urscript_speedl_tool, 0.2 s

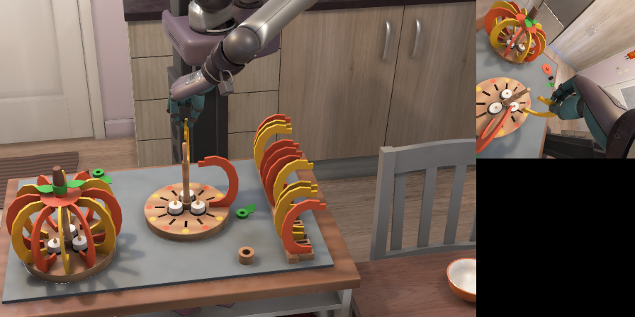R -111 845 1413, -5 99 16, -100 -5 0, 2, tips 15 40 125, 21 57 124, 4 58 127, -10 40 66, -22 39 59. Base. Camera 1076, 1 56 83, 100 -1 0

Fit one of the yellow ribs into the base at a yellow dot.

speedl(in_tool([0.011, 0.003, 0.062, 0.00, 0.00, 0.00]), a=5)
rq_move(255)
set_thumb([0.000, 0.000, 0.000])
set_index([0.000, 0.000, 0.000])
set_middle([0.000, 0.000, 0.000])
set_ring([0.000, 0.000, 0.000])
set_little([0.000, 0.000, 0.000])
set_base([0.000, 0.000, 0.00])
